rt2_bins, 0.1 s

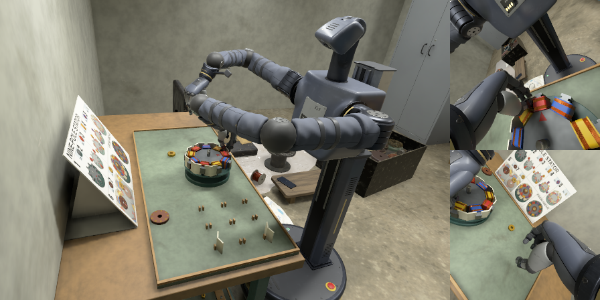R 480 -289 175, 0 1 -100, 92 39 0, 20, tips 15 22 124, 15 72 126, 6 44 74, -10 40 66, -21 39 59. L 414 -77 104, -6 -7 -100, 97 23 -7, 0, tips 15 -39 124, 24 -53 125, 6 -51 125, -10 -43 56, -22 -42 51. Base. Camera 795 808 628, -34 -81 -48, -93 34 9

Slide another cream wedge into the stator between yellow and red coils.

0 128 128 128 128 128 128 203 128 128 128 128 128 128 128 128 128 128 128 128 128 128 128 128 128 128 128 128 128 255 128 130 128 128 127 128 128 127 128 128 128 128 128 128 128 128 128 128
